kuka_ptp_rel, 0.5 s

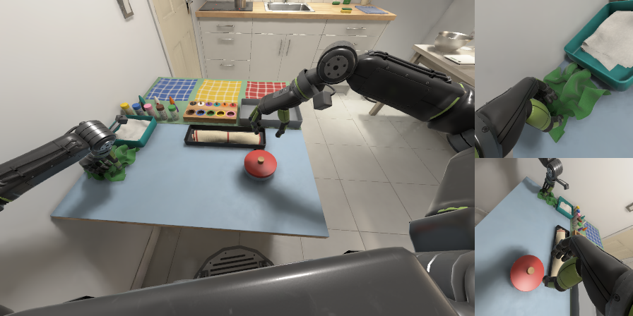R joints 95 58 -82 113 104 -64 -11, 433 -150 189, -1 0 -100, 41 91 -1, 48, tips 15 15 125, 21 78 125, 4 79 125, -12 78 122, -28 81 109. L joints 68 60 -78 99 43 -96 106, 499 407 24, -1 -1 -100, -37 -93 1, 34, tips 15 -22 124, 21 -71 125, 4 -71 125, -13 -72 122, -28 -74 109. Torso joints 336. Base. Camera 96 -10 517, 60 -9 -79, -14 -99 0

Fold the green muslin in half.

R: GRIP(48.6)
L: PTP_REL {A1 -0.74, A2 -0.24, A3 -0.21, A4 -0.48, A5 -0.50, A6 0.76, A7 0.36}
L: SET_middle({middle_x 0.0, middle_y -1.0, middle_z 0.0})
